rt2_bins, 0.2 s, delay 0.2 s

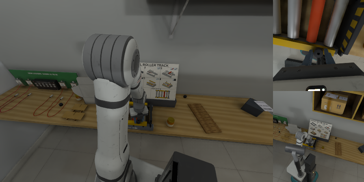R 83 -337 91, 0 0 -100, -84 -54 0, 37. Base. Head -70 39. Camera -48 69 698, 26 -73 -63, -94 -34 0

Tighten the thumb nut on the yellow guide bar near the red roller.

0 128 128 129 128 128 213 170 128 128 128 128 128
